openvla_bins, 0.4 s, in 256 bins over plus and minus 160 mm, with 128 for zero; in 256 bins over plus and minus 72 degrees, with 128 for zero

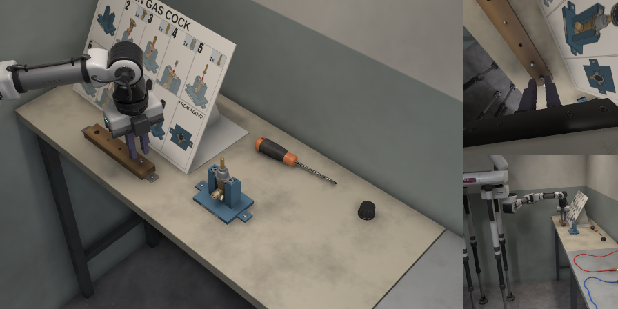R -197 -11 1405, 1 72 70, 88 -34 34, 16. Base. Camera 1025, -1 -72 -69

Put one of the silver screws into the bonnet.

128 138 137 128 128 128 37 128 128 128
